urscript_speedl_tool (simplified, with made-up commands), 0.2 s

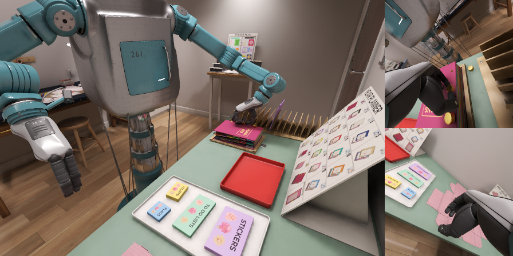R -259 264 305, 0 100 0, 72 0 -69, 33, tips 15 23 124, 21 71 125, 4 71 125. L 220 377 789, -1 100 -1, 100 1 -8, 7, tips 17 -30 106, 18 -60 108, 6 -44 74. Base. Camera 427, -1 44 90, 100 2 0

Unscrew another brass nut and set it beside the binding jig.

right: speedl(in_tool([0.000, 0.000, 0.000, 0.00, 0.00, 0.00]), a=5)
right: rq_move(166)
right: set_thumb([0.000, 0.000, 0.000])
right: set_index([0.000, 0.000, 0.000])
right: set_middle([0.000, 0.000, 0.000])
left: speedl(in_tool([-0.004, 0.004, 0.001, -0.02, -0.03, -0.85]), a=5)
left: rq_move(255)
left: set_thumb([0.009, -0.062, -0.032])
left: set_index([0.012, 0.060, -0.034])
left: set_middle([0.000, 0.000, -0.010])
set_base([0.000, 0.000, 0.00])
